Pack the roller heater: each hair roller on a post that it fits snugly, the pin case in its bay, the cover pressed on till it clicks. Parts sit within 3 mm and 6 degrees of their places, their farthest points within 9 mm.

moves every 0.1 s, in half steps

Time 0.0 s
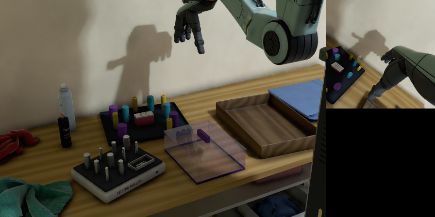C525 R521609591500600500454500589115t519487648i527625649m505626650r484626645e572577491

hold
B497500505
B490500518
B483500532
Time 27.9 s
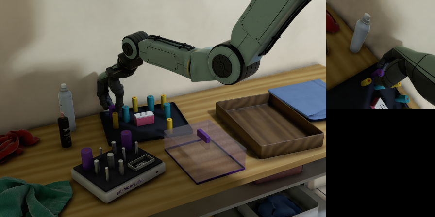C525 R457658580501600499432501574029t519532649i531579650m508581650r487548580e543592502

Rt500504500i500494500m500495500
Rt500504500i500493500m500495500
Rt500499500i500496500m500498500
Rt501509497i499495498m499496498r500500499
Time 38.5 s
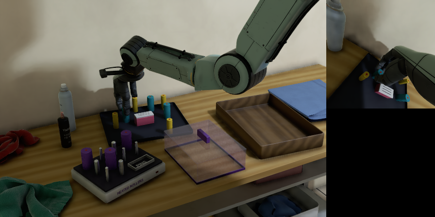C525 R467658579501600500470501595015t520537649i531571651m508572651r487548580e546596496

Rt501511497i499496498m500494497r500500498
R500496500t502519495i498494498m500491497r500500496
R500472500i498492497
R500442500r500500496
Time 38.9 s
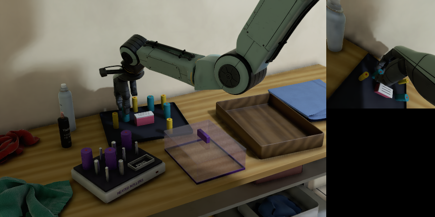C525 R467656578501600499470501595013t520539649i531571650m508571650r487548577e546596496

R500414496t501518495i499490497m499491496r500500497
R499402486t501519494m499490496r500500497
R493414453500500500500t501521493i498489496m499489495r500500497
R489438419t501523492i497488496m500488495r500501497
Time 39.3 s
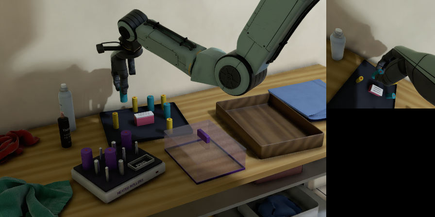C525 R467639576500600500470500595012t520539649i531570650m508571650r487548573e546596494

R486464399r500501497
R485480391r500501497
R485492389i498488495r500501497
R485498389
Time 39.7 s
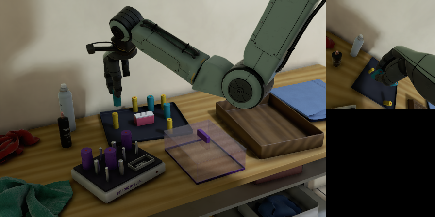C525 R464631551500600501470499595012t520539649i531570650m508571650r487550569e549600484

R483500387
R483500387r500502499
R485502387
R485502387
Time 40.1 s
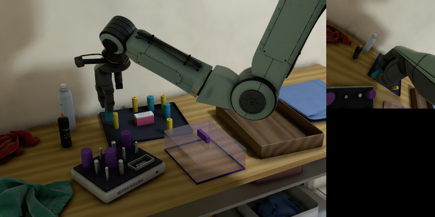C525 R461631530500600501470499595012t520539649i531570650m508571650r487551568e552602475

R485502389
R483502387
R483504387
R485508393
